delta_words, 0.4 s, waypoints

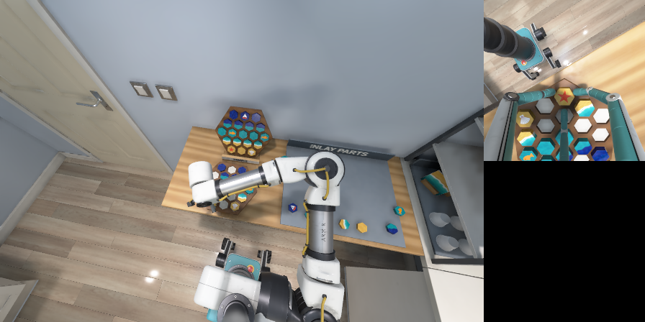R -140 841 238, -2 100 -2, -33 1 94, 45, tips 0 -28 199, 24 14 200, -27 15 199. Base. Camera 878, 0 88 47, 100 0 0

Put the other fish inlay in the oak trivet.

R right 145 up 47 away 13 cw 21 tipright 1 open 13t500493500i506503500m496503501 B500500500
